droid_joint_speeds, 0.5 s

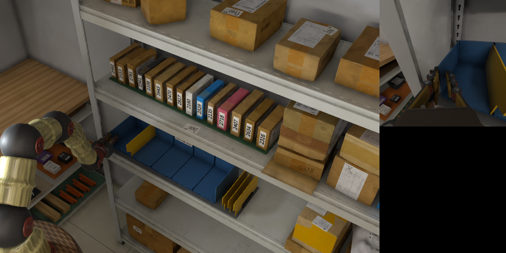R joints -28 51 58 49 4 -49 -1, 775 375 76, 86 39 -33, 41 -91 0, 15. Torso joints 396. Base. Camera -233 -797 1483, 61 43 -67, 58 -81 0

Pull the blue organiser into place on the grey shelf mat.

[-0.01, -0.01, 0.02, 0.02, 0.01, -0.02, 0.01, 0.78, 0.000, 0.000, 0.000, 0.000]
